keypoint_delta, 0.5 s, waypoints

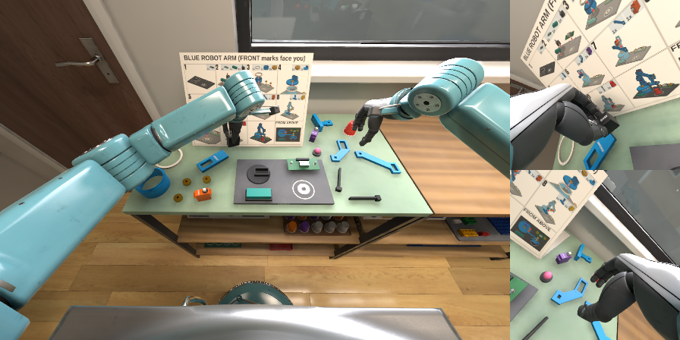R 316 345 389, 0 100 0, 11 0 99, 49, tips 16 14 124, 21 79 126, 4 79 126. L -76 384 423, -11 99 -5, 45 0 -90, 14, tips 15 -31 124, 22 -59 125, 5 -60 125. Base. Camera 1274, 0 80 59, 100 0 0

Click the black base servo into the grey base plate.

R501501500499499496500499505t500500500i500500500m500500500 L501500500493500513505500488t505465485i498524489m499510495 B497545500
